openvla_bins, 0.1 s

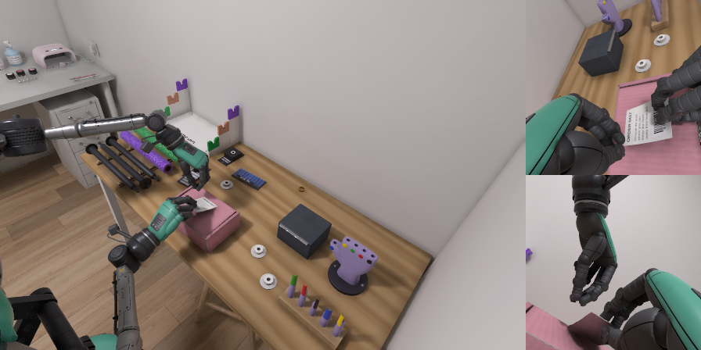R -210 91 873, 55 -10 83, 33 -88 -33, 0, tips 15 39 124, 24 52 125, 6 52 125, -10 43 56, -22 42 51. L -207 31 924, -6 81 59, -98 -16 12, 0, tips 16 -46 124, 23 -58 125, 6 -53 125, -10 -42 60, -21 -41 54. Base. Camera 761, 5 -75 -66

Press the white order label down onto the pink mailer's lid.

128 128 128 128 128 128 9 128 127 128 128 130 128 128 130 128 128 128 128 128 128 128 137 135 123 128 128 128 0 128 128 128 128 128 128 128 128 128 128 128 128 128 128 128 128 128 128
